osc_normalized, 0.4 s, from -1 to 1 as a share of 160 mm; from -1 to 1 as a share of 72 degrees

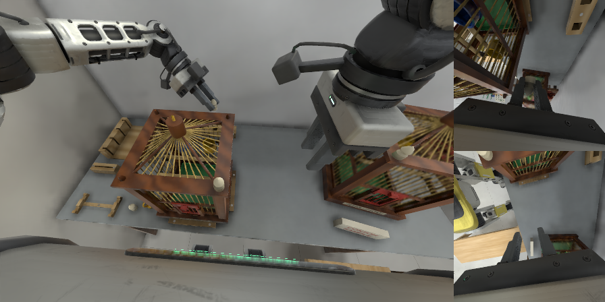R 269 -132 347, 0 -1 -100, 100 -2 0, 34. L 499 76 263, -25 -65 -71, 93 -36 0, 19. Base. Head 4 55. Camera 112 5 564, 57 4 -82, 7 -100 0

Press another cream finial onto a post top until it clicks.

[0.000, 0.000, 0.000, 0.000, 0.000, 0.000, 0.38, -0.253, -0.252, 0.437, -0.003, 0.004, -0.098, 1.00, 0.000, 0.000, 0.000, 0.000, 0.000]
